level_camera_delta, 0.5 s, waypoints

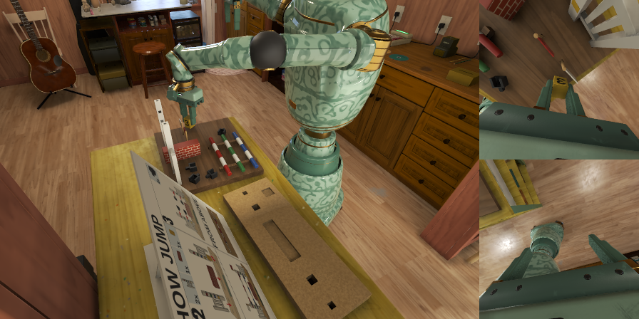R -31 273 1147, 0 100 0, -32 0 95, 110. L -181 504 800, -1 100 -2, -86 1 51, 25. Base. Camera 559, 0 65 76, 100 1 0

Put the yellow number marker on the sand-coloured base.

R501500500500500500500 L551463437501510500475 B500500500
